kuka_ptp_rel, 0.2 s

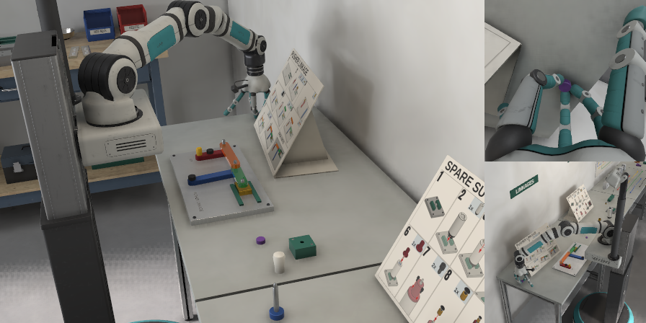R joints -43 72 48 0 60 -17, 581 496 14, -1 0 -100, 50 87 0, 18, tips 0 -17 146, 109 -35 133, 10 13 146, -10 14 146, -110 -36 132. Torso joints 749. Base. Camera 20 -1519 803, 21 88 -42, 96 -27 -7

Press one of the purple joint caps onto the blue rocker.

PTP_REL {A1 0.02, A2 -0.19, A3 0.22, A4 0.00, A5 -0.03, A6 -0.02}
GRIP(2.5)
SET_thumb({thumb_x 0.0, thumb_y 4.1, thumb_z -2.4})
SET_index({index_x -5.9, index_y 2.1, index_z 5.4})
SET_middle({middle_x -1.2, middle_y -2.3, middle_z -1.4})
SET_ring({ring_x 1.6, ring_y -2.2, ring_z -1.4})
SET_little({little_x 5.2, little_y 2.3, little_z 4.7})
